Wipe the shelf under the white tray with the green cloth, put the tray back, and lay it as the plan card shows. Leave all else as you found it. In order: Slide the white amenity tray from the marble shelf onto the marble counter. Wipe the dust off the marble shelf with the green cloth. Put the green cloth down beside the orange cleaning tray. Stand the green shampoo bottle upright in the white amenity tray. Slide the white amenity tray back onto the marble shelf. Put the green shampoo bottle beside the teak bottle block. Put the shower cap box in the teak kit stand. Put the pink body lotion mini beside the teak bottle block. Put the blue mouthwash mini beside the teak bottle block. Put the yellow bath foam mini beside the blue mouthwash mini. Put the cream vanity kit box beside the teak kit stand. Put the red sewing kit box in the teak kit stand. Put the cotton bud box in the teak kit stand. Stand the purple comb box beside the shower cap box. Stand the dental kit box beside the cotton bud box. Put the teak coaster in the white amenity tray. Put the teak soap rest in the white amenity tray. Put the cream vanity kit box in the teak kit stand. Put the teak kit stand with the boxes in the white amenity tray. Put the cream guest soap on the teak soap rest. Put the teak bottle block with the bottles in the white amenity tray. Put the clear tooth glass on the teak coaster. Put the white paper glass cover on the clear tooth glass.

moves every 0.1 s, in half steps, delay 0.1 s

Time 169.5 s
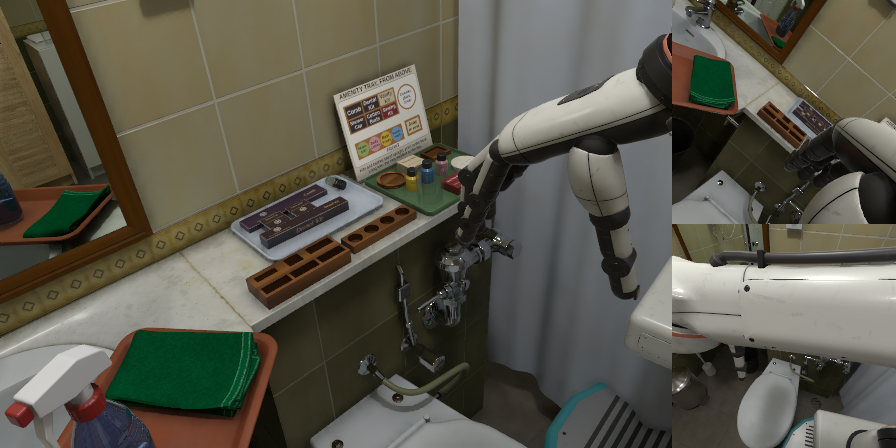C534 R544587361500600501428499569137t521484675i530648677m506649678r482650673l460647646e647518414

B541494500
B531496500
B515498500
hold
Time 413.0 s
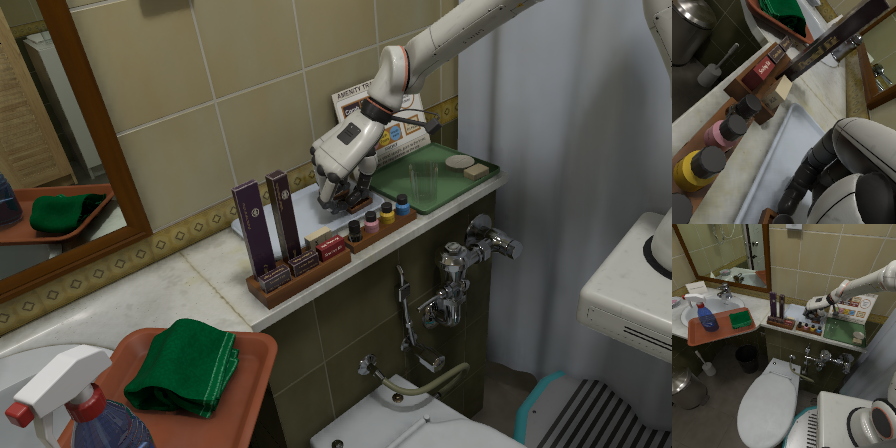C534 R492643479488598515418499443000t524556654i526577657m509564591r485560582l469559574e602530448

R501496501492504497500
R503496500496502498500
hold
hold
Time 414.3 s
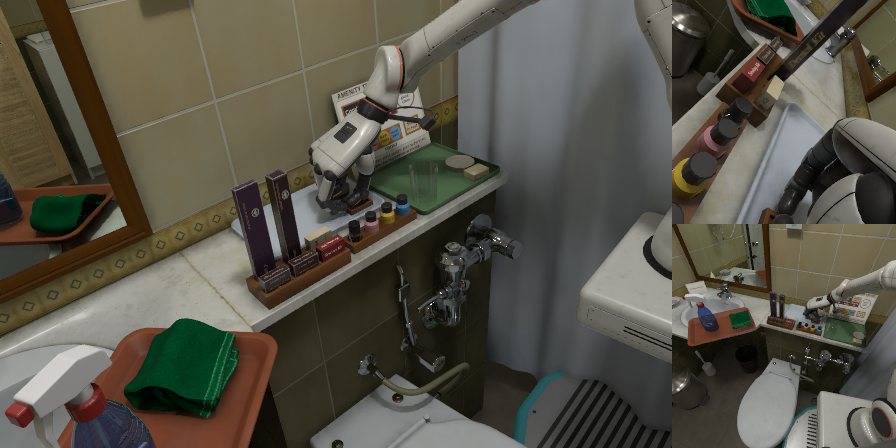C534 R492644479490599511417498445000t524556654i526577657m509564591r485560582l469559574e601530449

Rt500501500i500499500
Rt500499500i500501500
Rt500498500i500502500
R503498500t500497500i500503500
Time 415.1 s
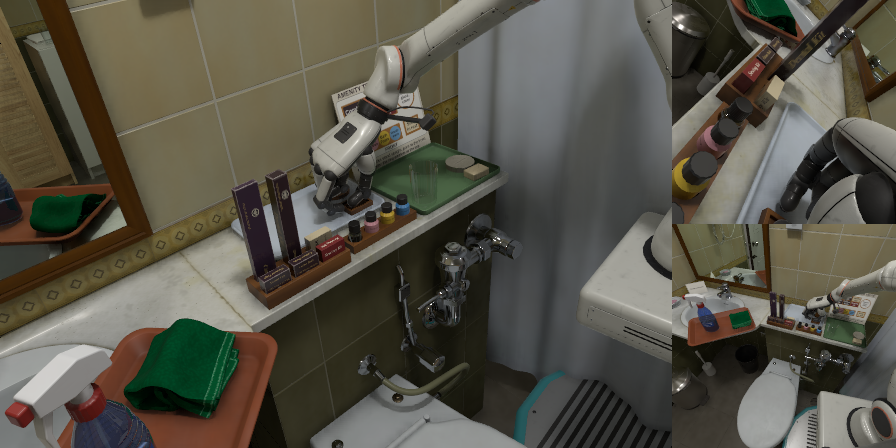C534 R492644479490599511417498445001t524550654i525584656m510560597r486558587l470555579e601531449

Rm500500503r500500503l501500502
R503490500m499500503r500500503l501500503
R504478499m499499505r500500503
R504466499m500500503r500500503l500500502
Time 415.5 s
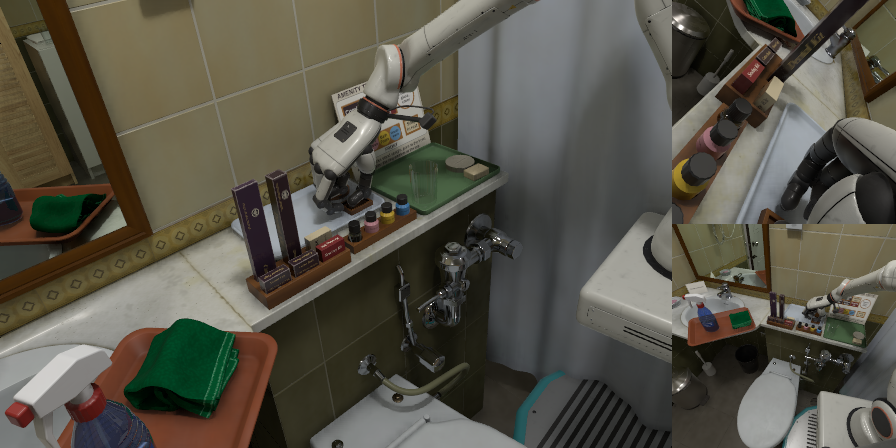C534 R492642479490599511417498445002t524550654i525585656m509560602r486558590l470555582e602530448

R503456497i500499500m500501503r500500503l500501502
R503462497
Rm500501502r500499502
R503496500m500501502
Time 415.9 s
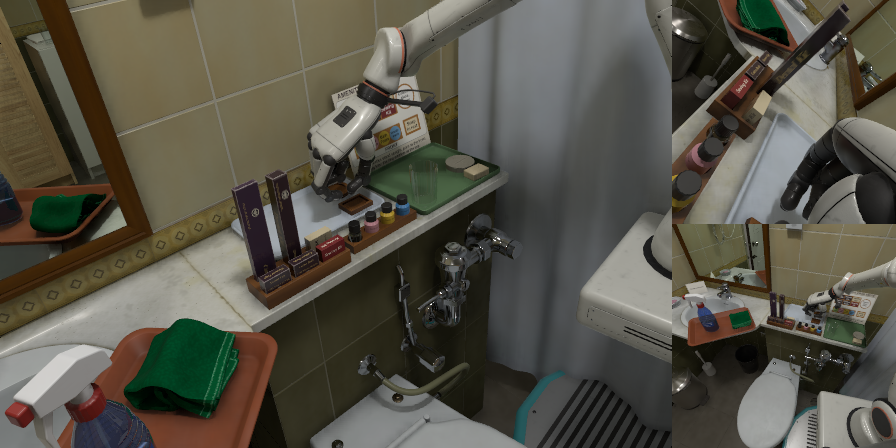C534 R492635478490599511417498445002t524550654i525585657m509561605r486557594l470556584e605528447

hold
hold
Rt500498502i499502503
Rt500489511i497515514
Rt499466522i495538521
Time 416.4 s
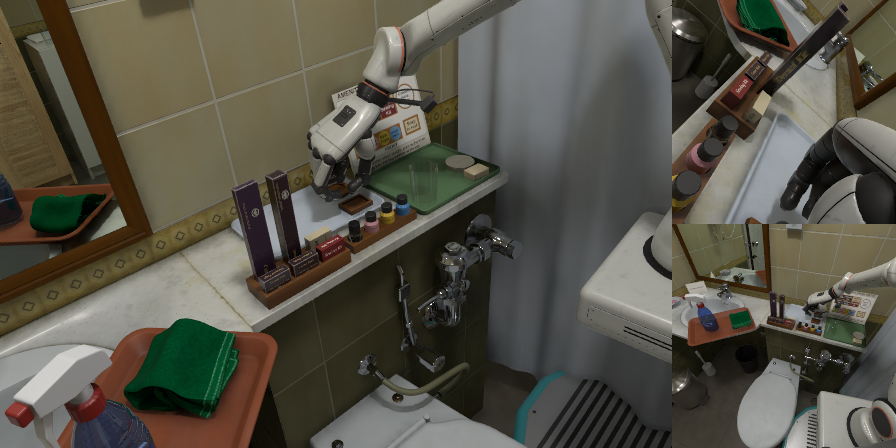C534 R492635478490599511417498445016t524542663i523596668m509562606r486557594l470556584e604528447

Rt500447519i495552515
Rt500453508i500543503
Rt498470498
Ri502507498
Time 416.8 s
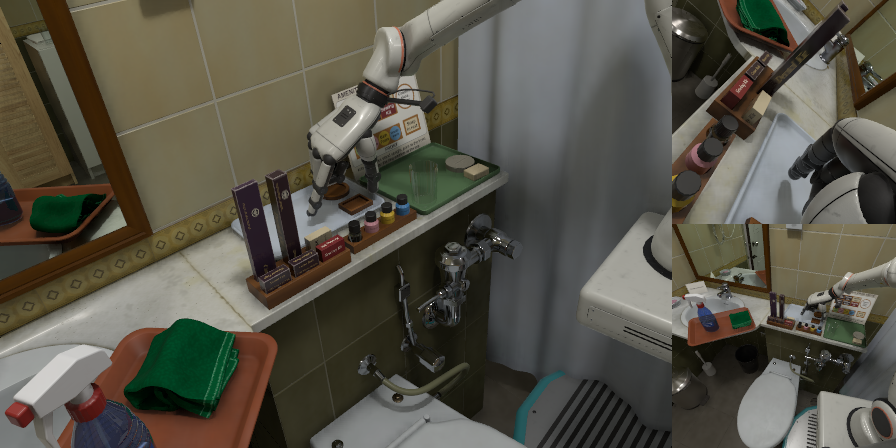C534 R492635478490599511417498445094t522487676i521642678m509562606r486557594l470556584e604528447

hold
hold
hold
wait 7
R496492487499504496500t500511502i500495502
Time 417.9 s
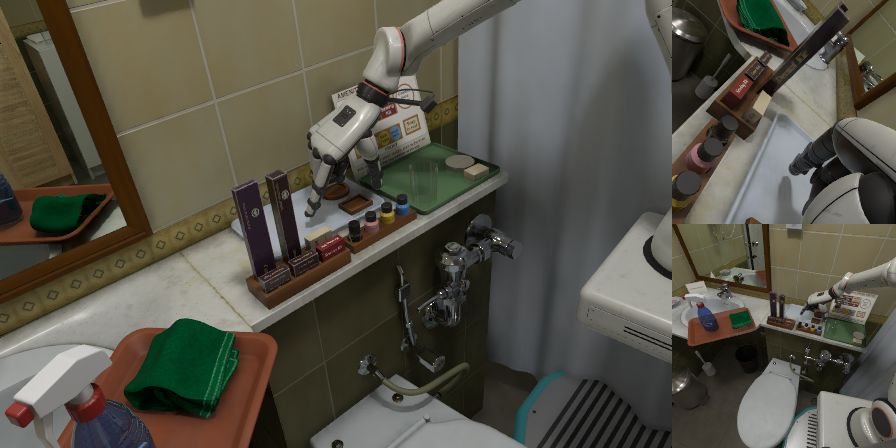C534 R492635478490599511417498445099t521485675i521647677m509562606r486557594l470556584e604528447

R489486472498510491500t500517502i500489502
R485480465494516487500t500516501i500489501
R485478465494520484500t500511500i500489500
R485480465494526481500t500510499i500490499
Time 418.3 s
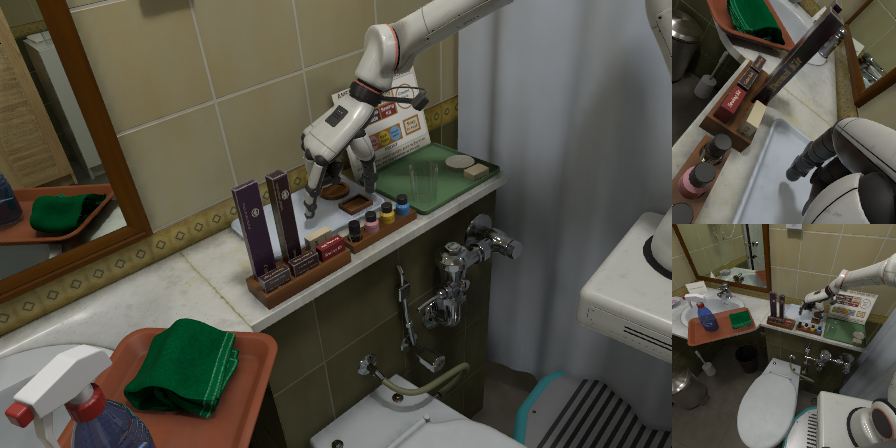C534 R490632473499600508412503453075t522502677i522635678m509562606r486557594l470556584e603529444

R486480464495530483500t500513500i500489500
R486480467497532484500t500513500i500489500
R486480470498534486500t500511500i500488500
R489482472499534487500t500509500i500489500
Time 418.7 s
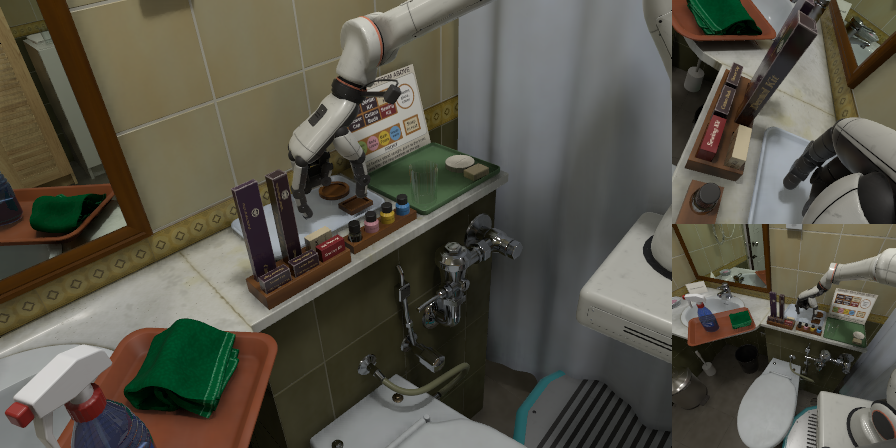C534 R487628464515599502404515477050t522519677i522618678m509562606r486557594l470556584e600529441

R490482471499534490500t500509500i500488500
R492484473500536492500t500509500i500488500
R491484475502536493500t500509500i500488500
R491484475503536495500t500509500i500488500
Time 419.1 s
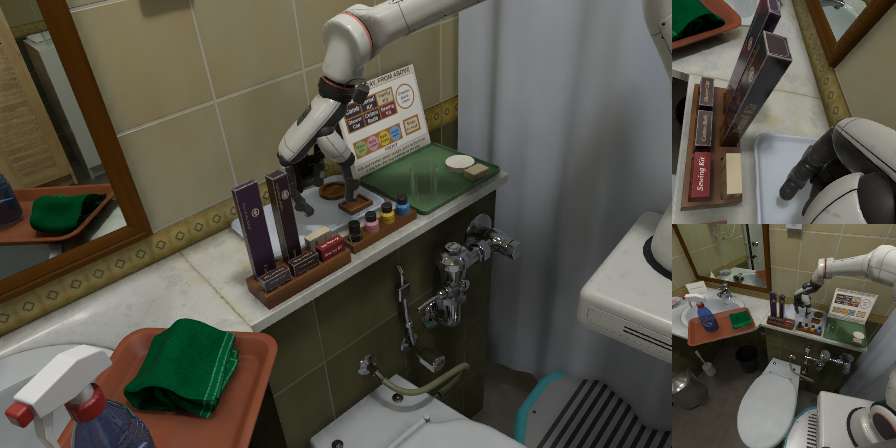C534 R485626459522597497402522501034t522528677i522604678m509562606r486557594l470556584e599529437

R494486476504536496500t500510500i500488500
R494486476504536499500t500510500i500488500
R496486477504536499500t500510500i500494500
R496488477506536500500t500499500
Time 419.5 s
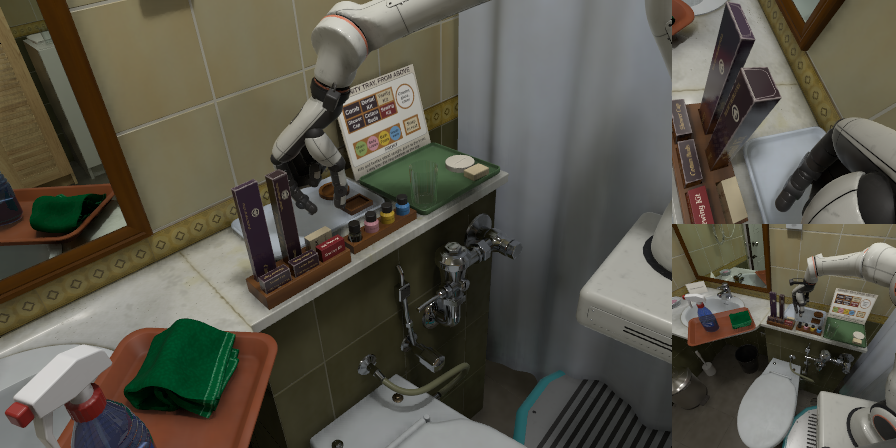C534 R483623453523597492408524531012t522542677i522589678m509562606r486557594l470556584e600528434

R496490477505536503500t500503499i501493499m500500498r500501498l500500499
R496490477505536506500t500502500i500498500m499500500r500500499l501500500
R497492479507536507500t500503499i500497499
R498496477508534509500t500507498i500494498m500500498r500500498l500500498
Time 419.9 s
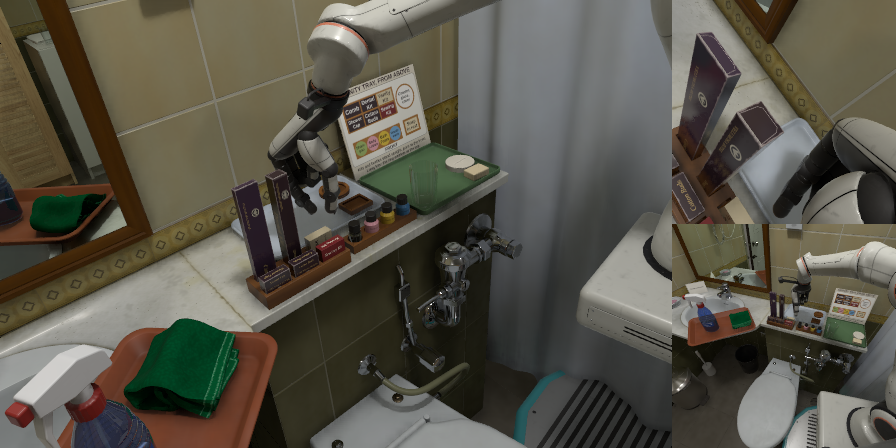C534 R481621448516598490420519557008t522545676i522585678m508562605r486557593l470556584e601527430

R498498477508532509500t499500500i500501500m501500500r500500501l500500501
R498502480507530510500t500503500i500498500m500500499r500500499l500500499
R499508484507526510500t501506499i501494498m500500496r500501496l501501497
R502518490505518506500t500500501i499503501m500500501r500500501l500500501
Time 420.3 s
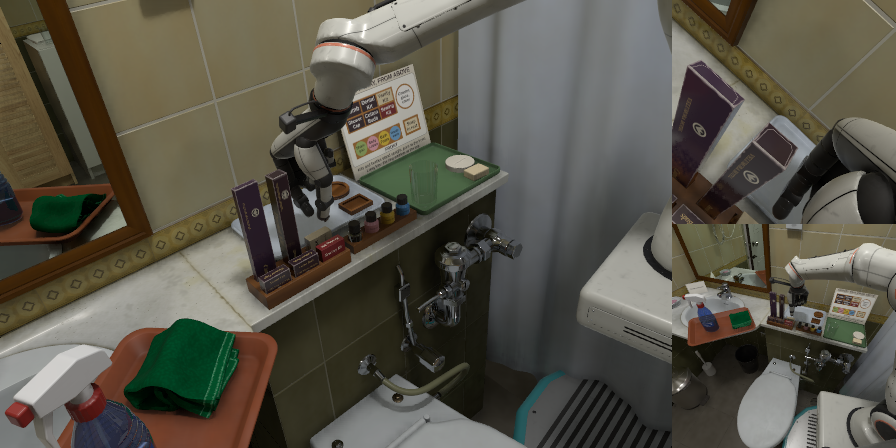C534 R480622444508599492432511573004t522548676i523582677m509562604r486557593l470556583e602527426

R502522493503510503500
R503516497r500500503l500500502
R503502500l501500501
R503498500500500500500t500499500
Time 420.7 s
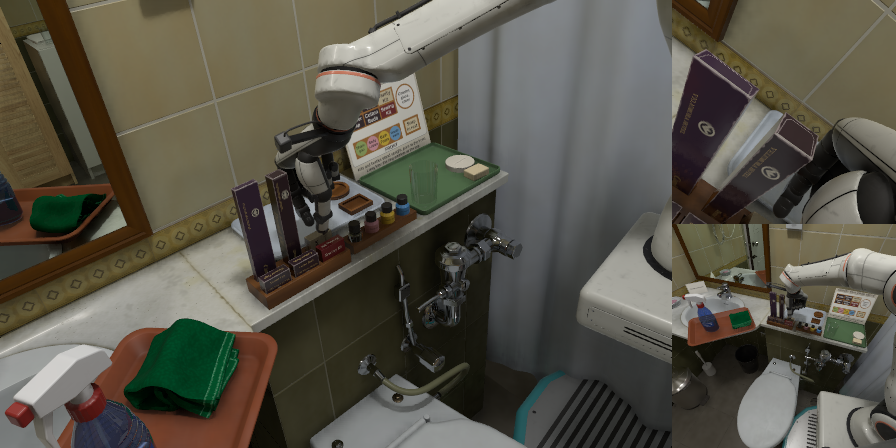C534 R480625443505600493437508577006t521547677i522586678m509562605r486557594l470556584e601527426

R503498500
R501500501
R501508501
R503518500499500499500
R503520500
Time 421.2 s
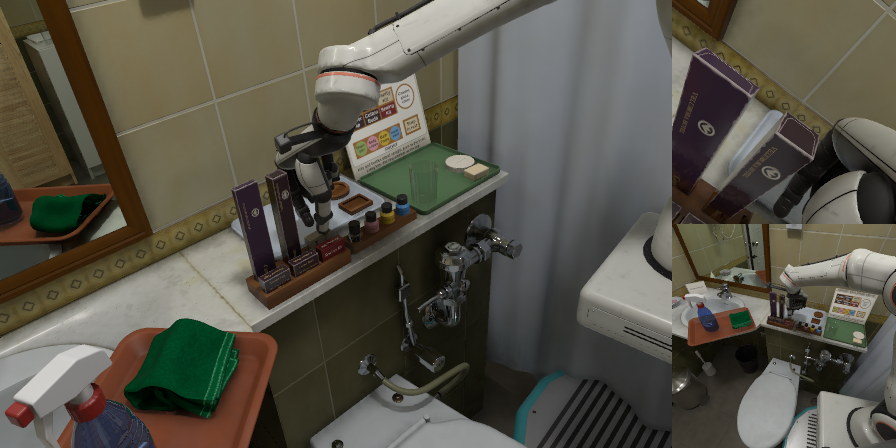C534 R480627443505600493437509578007t521546677i522586678m509562605r486557594l470555585e600528426

R503516500
R501510501
R501504501
R501506501
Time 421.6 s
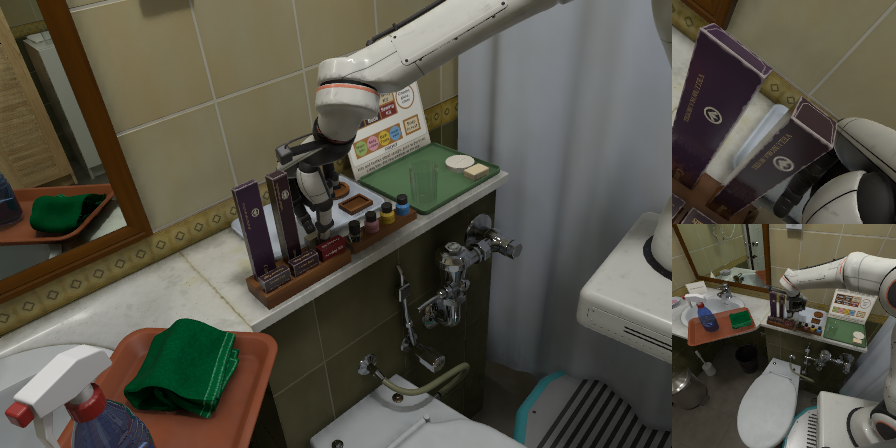C534 R480630443506600493437509577007t521546677i522586678m509562605r486557594l470555585e599528426

R503506500
R503506500
hold
hold
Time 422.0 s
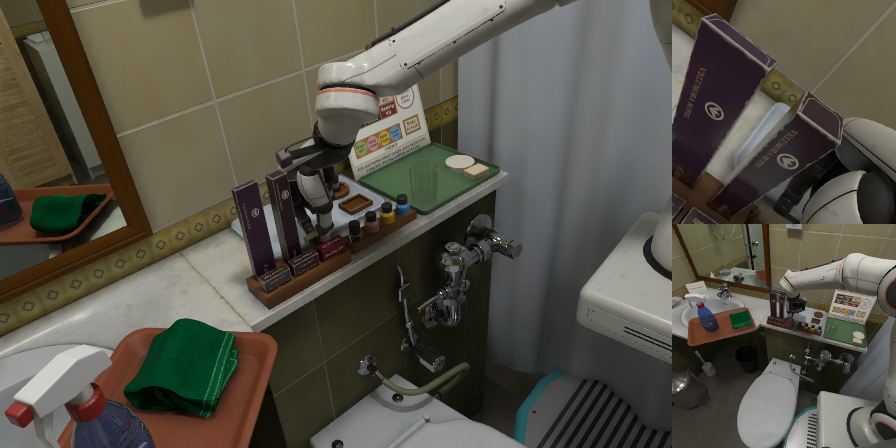C534 R480631443506600493437509577007t521546677i522586678m509562605r486557594l470555585e598529426

hold
R503498500i501494500
hold
Ri501493500
Rt500504499i500497498m500500499r500500499l500500499
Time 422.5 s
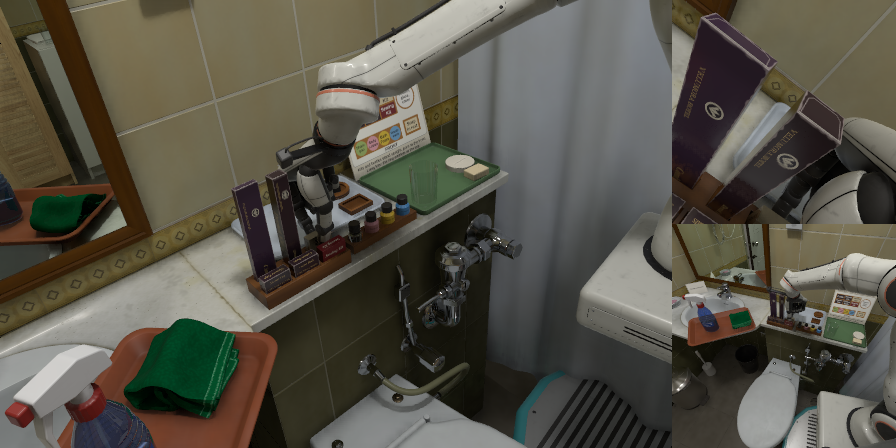C534 R480631443506600493437509577005t521546677i523582679m509562605r486557594l470555585e598529426

R503498500t501508498i501495497m500500496r500500496l500500497
Ri501496498m500499495l501500496
Ri501494499m500500495r500500496l501501496
Rt500506499m500500495r500500496l501501496
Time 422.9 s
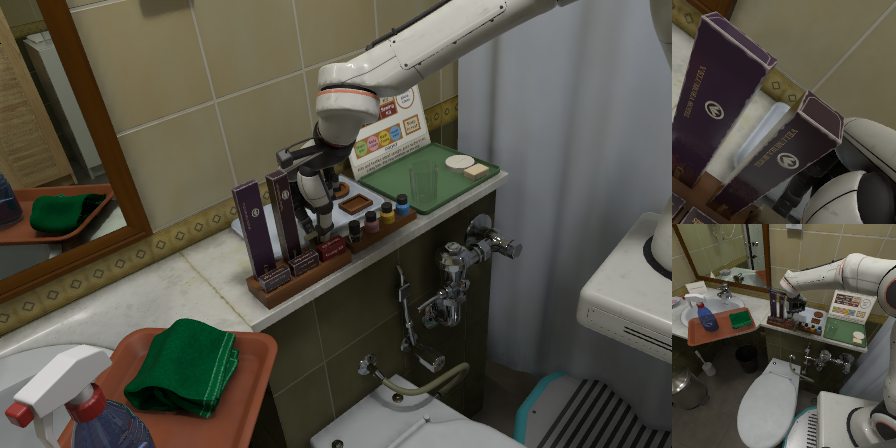C534 R480631443506600493437509577004t522548676i523583678m509562600r486557590l470556581e598529426

hold
Rm500500496r500501496l500501497
Rm500500496l500501497
R503492500
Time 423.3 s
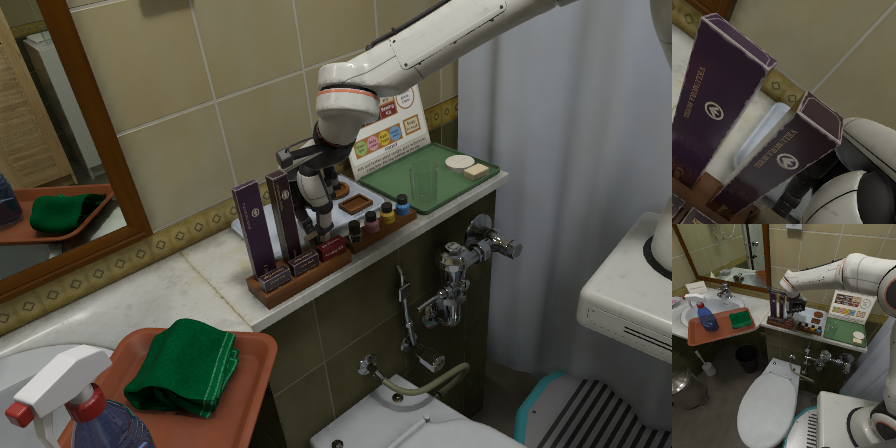C534 R480631443506600493437509577004t522547677i523582679m509562595r486558585l470558576e598529426

R503484500m500501498r499502498
R503476500
R504474499
R504478499
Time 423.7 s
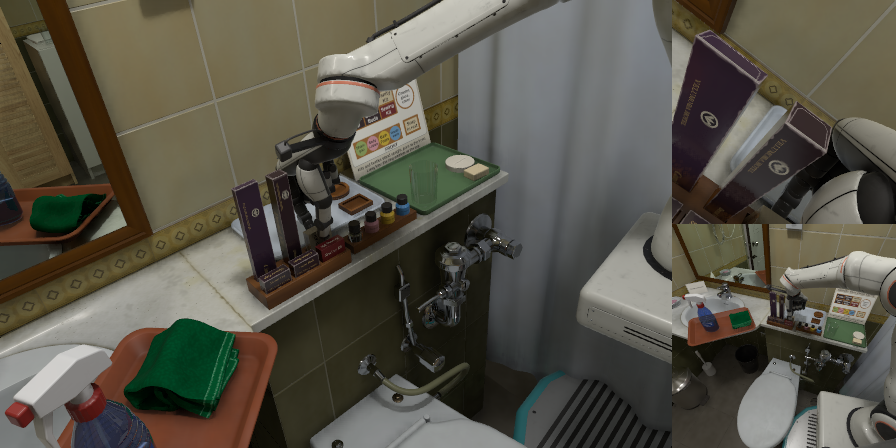C534 R480627443506600493437509577005t521547677i523582679m509563593r486559583l470558575e600528426

R501488499
hold
hold
hold
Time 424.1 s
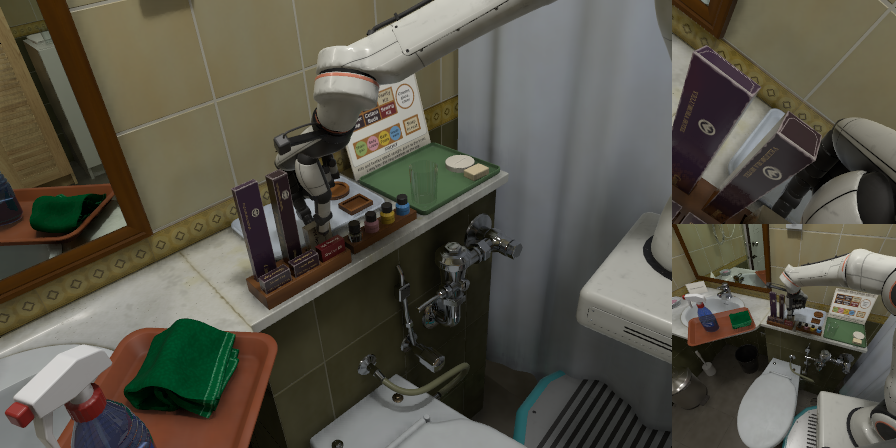C534 R480626443506600493437509577005t521547677i523582679m509563593r486559583l470558575e600528426

R503480503500498500500
R501464504499494499500
R498462510497486494500
R493476517496478490500
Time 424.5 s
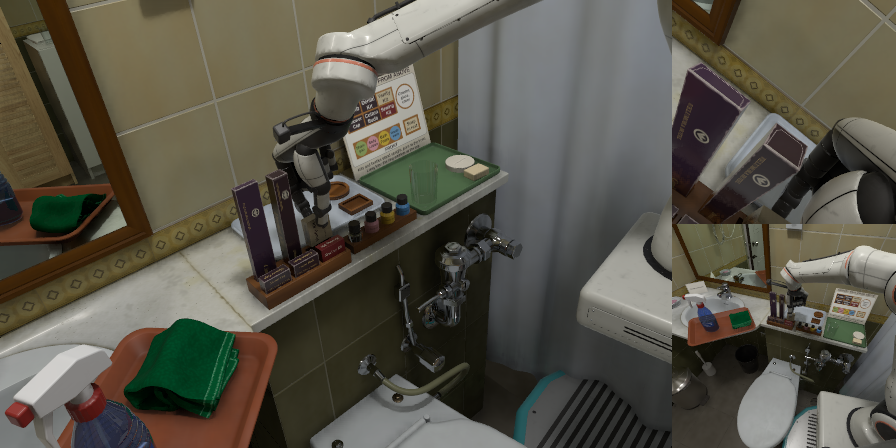C534 R479620444509599493432512572005t521547677i523582679m509563593r486559583l470558575e601527426

R489484523493472490500
R490488528492468488500
R490490528493468490500
R489492526492468491500
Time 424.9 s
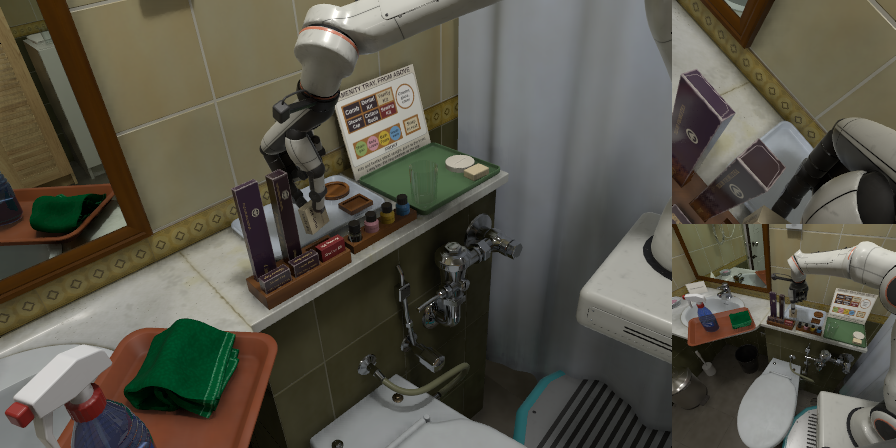C534 R477618449519598492420520556005t521547677i523582679m509563593r486559583l470558575e596530430

R492496526492466494500
R492498526493464495500
R493498525493466498500
R493500525494466500500
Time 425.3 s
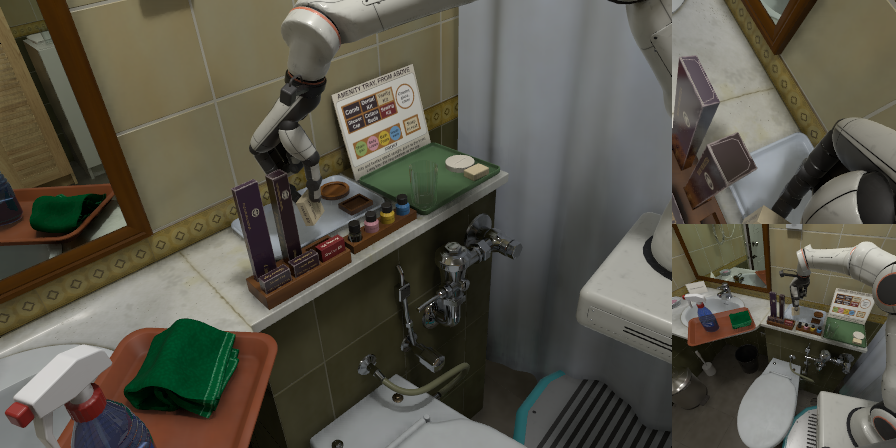C534 R475618455526596493409527532005t521547677i523582679m509563593r486559583l470558575e591533435

R493500525494466503500
R493500522494466503500
R494500524493466504500
R496504522494464505500
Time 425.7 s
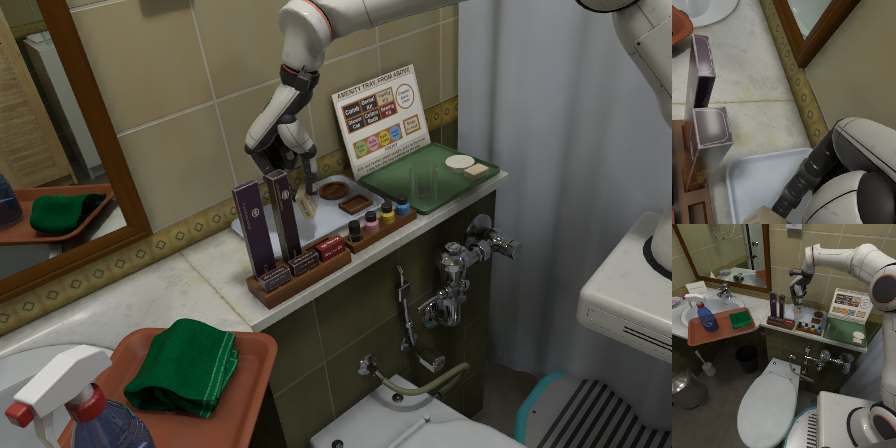C534 R473619461526596497404526502005t521547677i523582679m509563593r486559583l470558575e588536440

R496504525495466507500t502507498m500500499r500501499
R496504522495466510500
R496504522497466511500
R496506522497466511500
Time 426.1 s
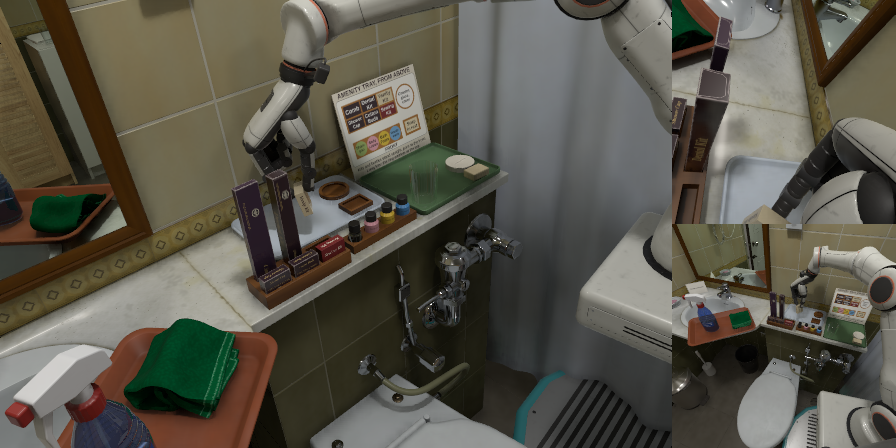C534 R471620465521598500404521479004t522548676i523582679m509563593r486560583l470558575e586539444

R496508522495468512500
R499510523496468514500
R500512521496468514500
R499512520496470517500
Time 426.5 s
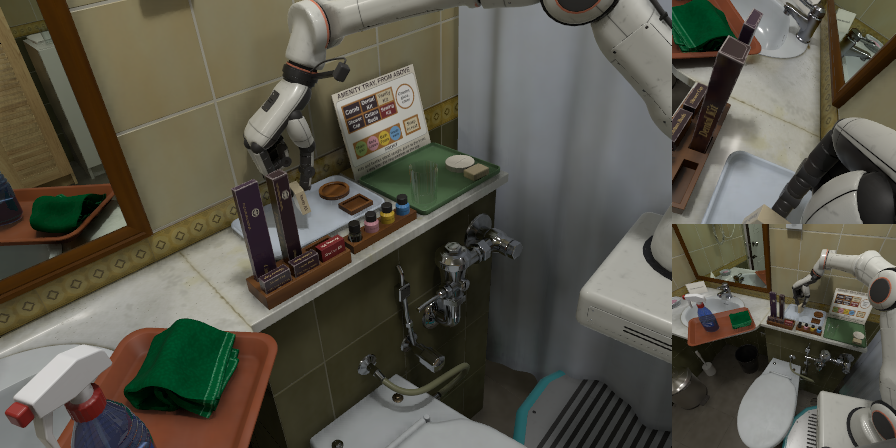C534 R469622470511599502411511455004t522548676i523582679m509563593r486560583l470558575e584542449

R499516520498474515500
R501522516498478513500
R500526508497486508500
R503528503497494503500
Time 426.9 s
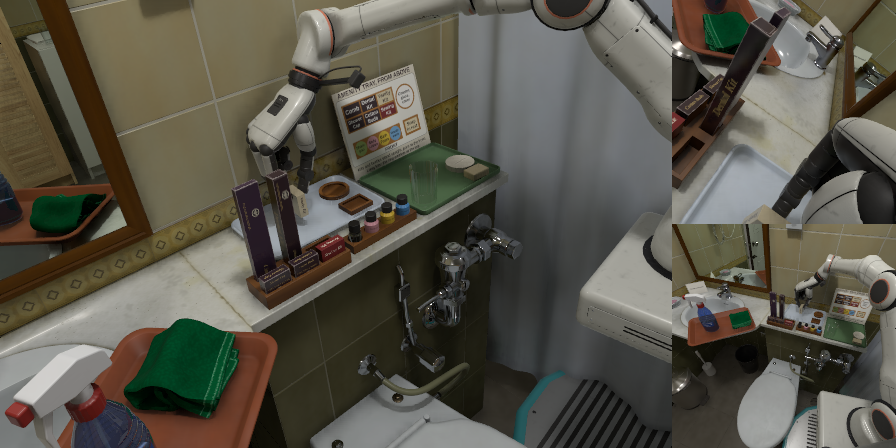C534 R468627473501600502420502441004t522548676i523582679m509563593r486560583l470558575e583544453

R504518502
R503504500
hold
R503498500
hold
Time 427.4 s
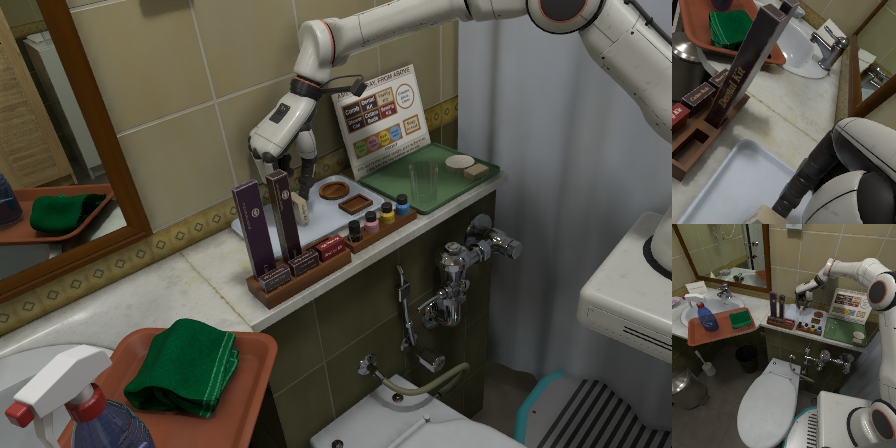C534 R468630473502600501420502440004t522548676i523582679m509563593r486560583l470558575e583545453

R503498500501498501500
R503498500500496503500
R504498499
R506498500499498501500
R503498500
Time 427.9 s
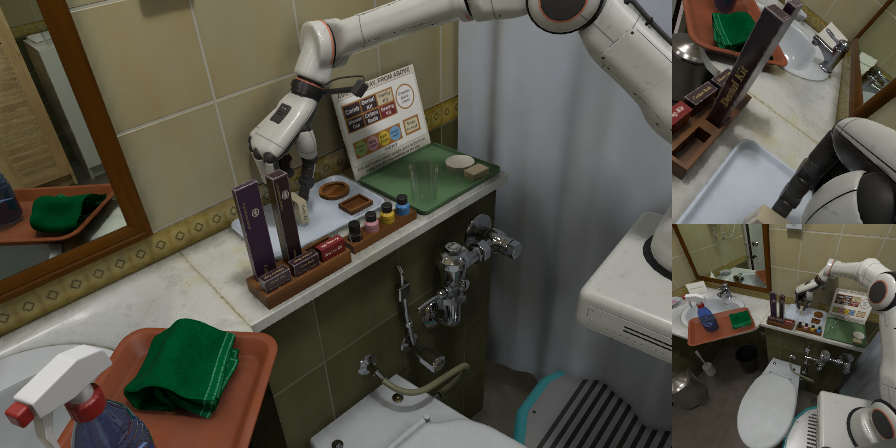C534 R468630473500600501421501438004t522548676i523582679m509563593r486560583l470558575e583545454

R503500500500498503500t500506499
R501504499
R503506500
R503504500
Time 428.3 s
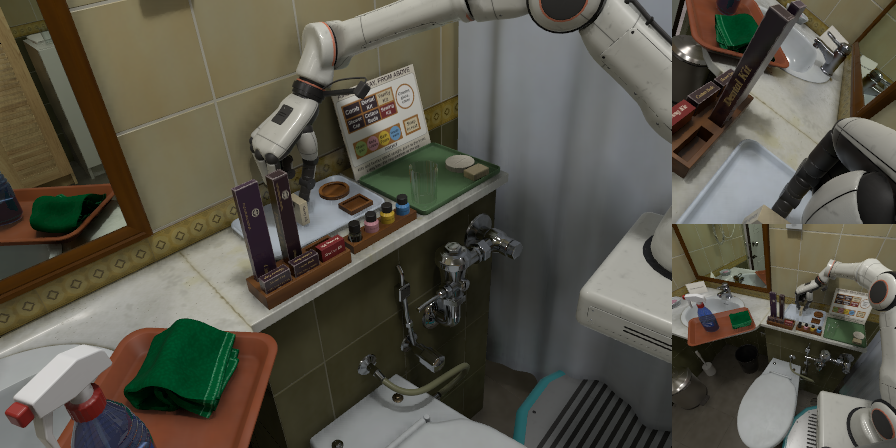C534 R468631473499600501422500438004t522547677i523582679m509563593r486560583l470558575e583545454

hold
hold
Rt500505499i500495499
Rt500502500i500498500
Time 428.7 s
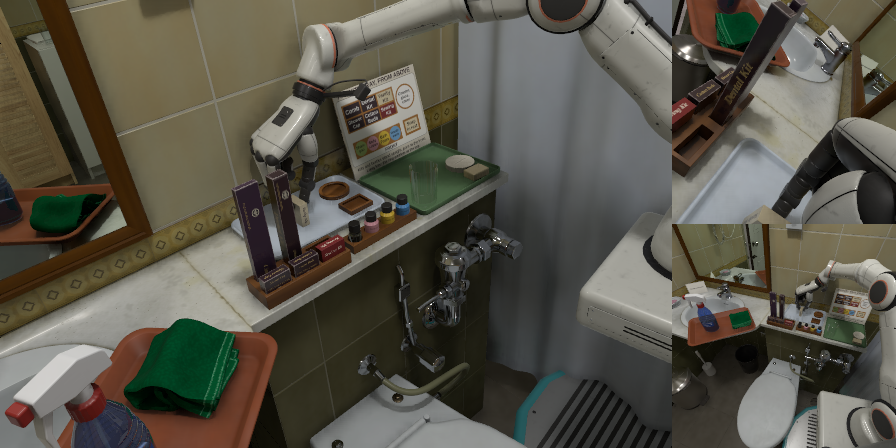C534 R468632473499600501422500438004t522547677i522582679m509563593r486560583l470558575e583545454

Rt500499500i500501500
Rt500498500
Rt500498500i500502500
Rt501498500i500503500
Rt500495499i499507499m500500502r500499502l500500501
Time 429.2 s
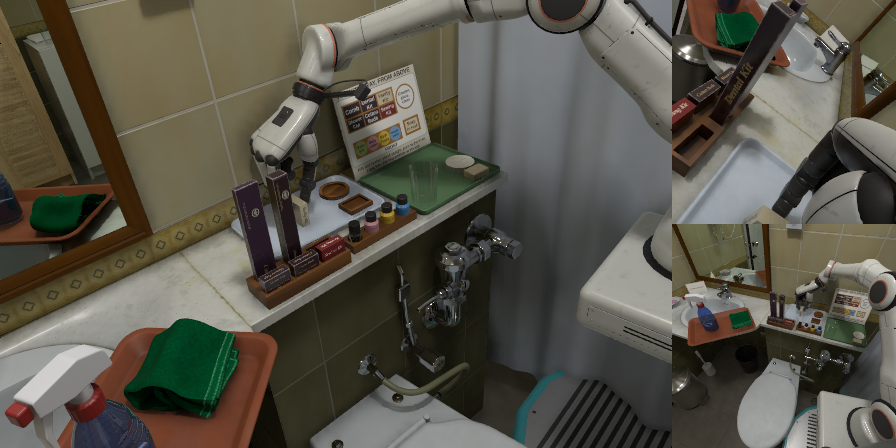C534 R468632473499600501422500438008t521545677i522584679m509563592r486560583l470558575e583545454

Rt500490499i499511499m500500503r500498506l500499502
Rt500491500i499511500m500496506r500498506l500499502
Rt500496500i499507500m499498506r500499507l500499502
Rm499499506r500499504l500500502
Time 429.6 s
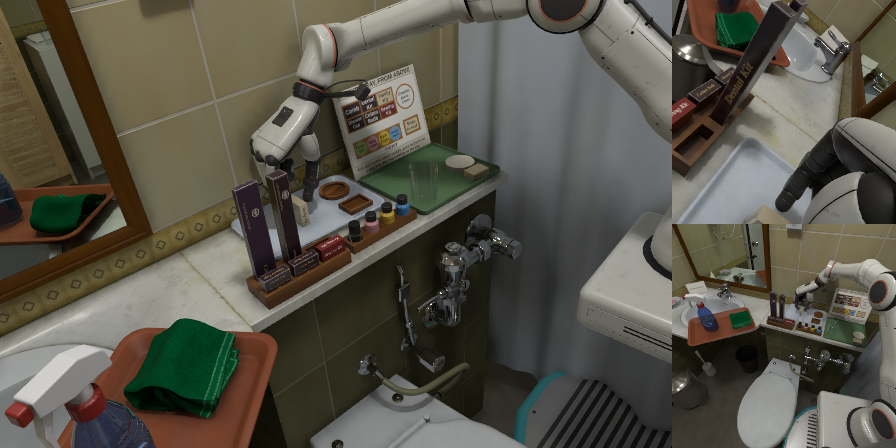C534 R468632473499600501422500438022t521536677i522597678m509560599r486558590l469556578e583545454

Rr500500503l500500502
Ri500499500m500500503r500500502l501500502
Rm500501503l501500502
R503496500l501500502
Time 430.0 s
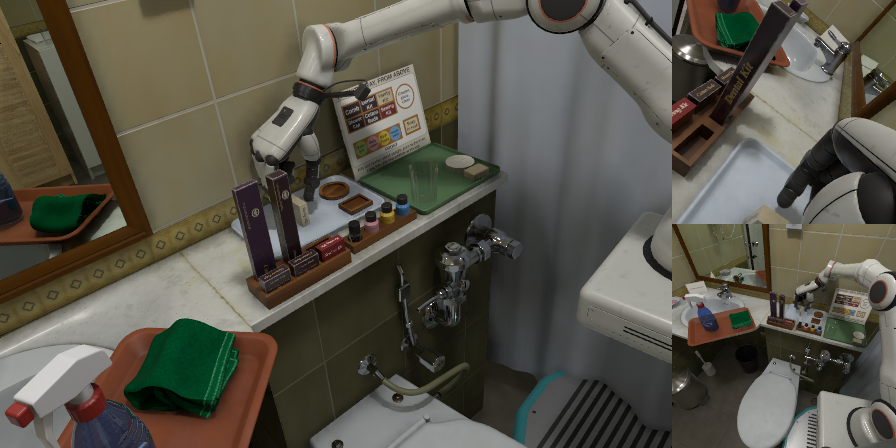C534 R468632473499600501422500438022t521536676i521598678m509561603r486557593l470556581e583545454

R504484499504500502500m500501502l500500502
R504472496508502503500m500501502l500500503
R506472492515502508500
R509480489523504511500l501499502
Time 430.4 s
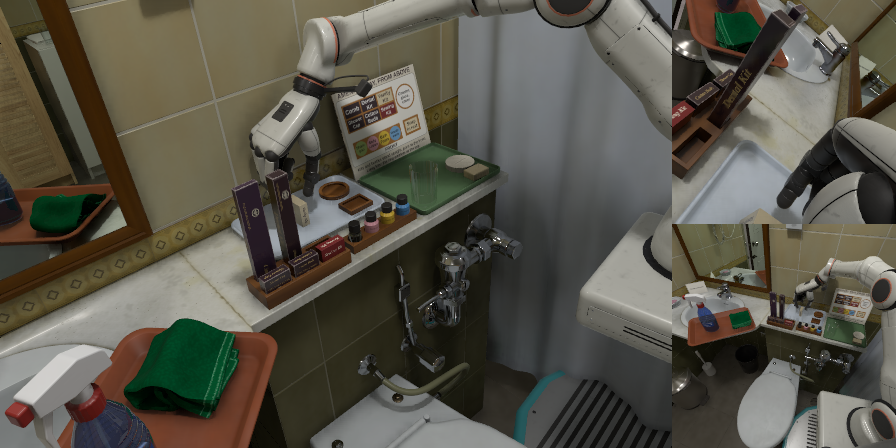C534 R468628473496600507421501438022t521536676i522597678m509562605r486557594l469556584e586541451

R512486486530504513500
R512488484533504516500
R512494484533504516500
R514498485534502517500
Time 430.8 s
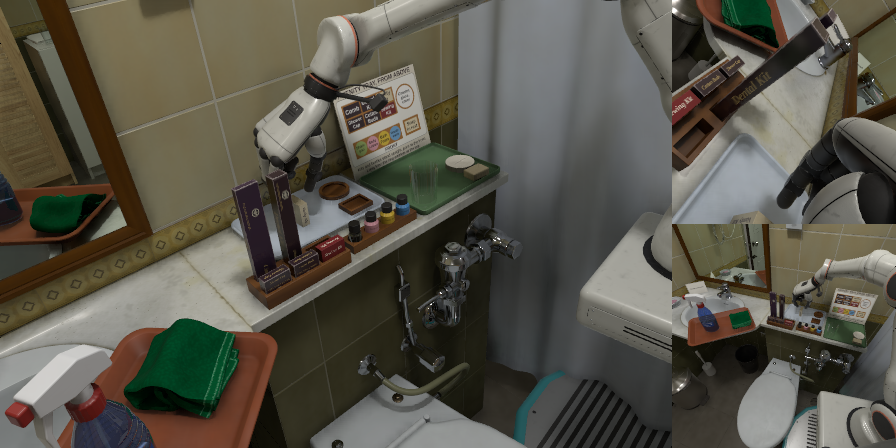C534 R470626471485593533418507443023t521536676i522597678m509562605r486557594l470555585e596531442

R514502485533502519500
R515504484531500520500
R515506484533498522500
R514510485530498521500
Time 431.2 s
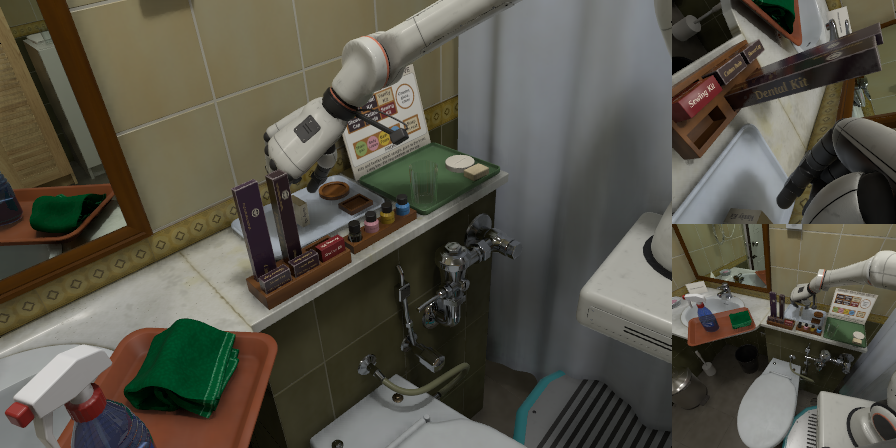C534 R472626469471579553417507445023t521536676i522597678m509562605r486557594l470555585e605526435

R509508489522498518500
R507508496515498511500
R507506499512500508500
R507506496511498509500
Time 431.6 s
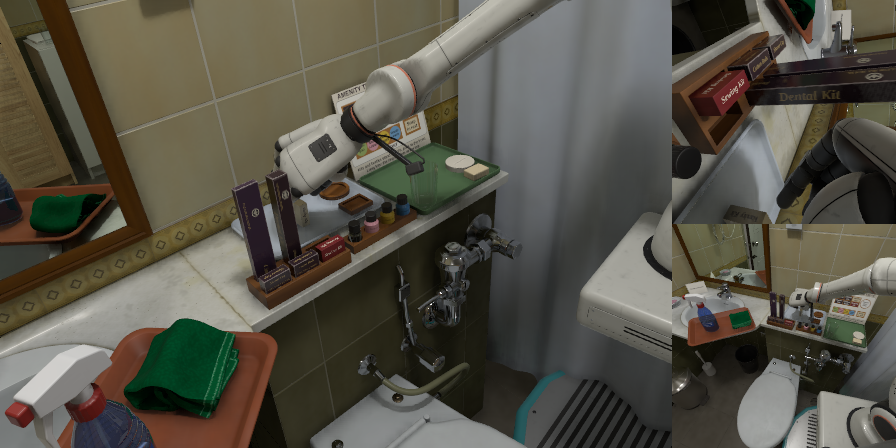C534 R473628468464570562417506445023t521536676i522597678m509562605r486557594l470555585e608524432

R507506493511498509500
R506510495513496515500
R509518495520494519500
R509524495523492522500
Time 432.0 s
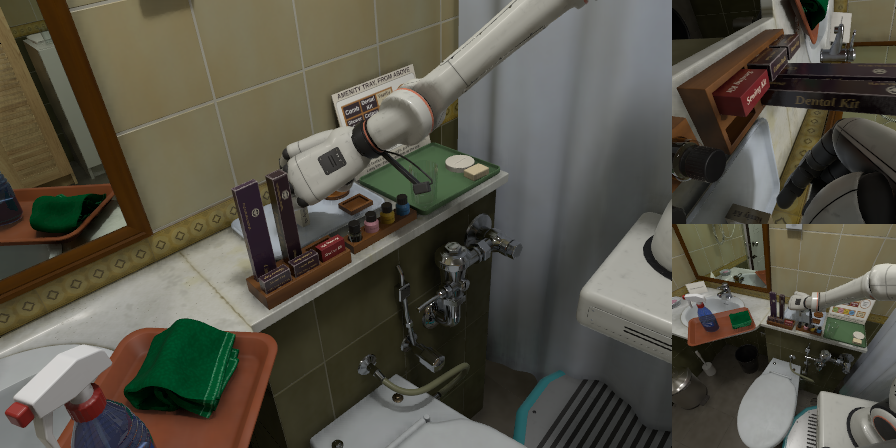C534 R473630467454557568418503443023t521536676i522597678m509562605r486557594l470555585e609524431

R507526499522494521500
R504530502516494515500
R500530508512496511500
R498524510
